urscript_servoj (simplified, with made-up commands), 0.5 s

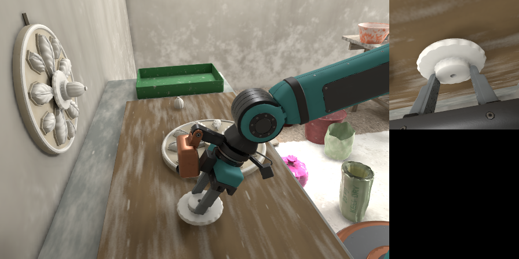R joints -5 -4 112 3 42 -5, 712 65 63, 50 8 -86, -14 99 1, 46. Camera 700 495 488, 3 -86 -50, -100 -2 -4
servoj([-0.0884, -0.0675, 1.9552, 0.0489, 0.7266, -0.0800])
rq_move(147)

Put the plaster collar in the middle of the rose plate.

servoj([0.1156, -0.1126, 1.9199, 0.0626, 0.8102, -0.1175])
rq_move(170)
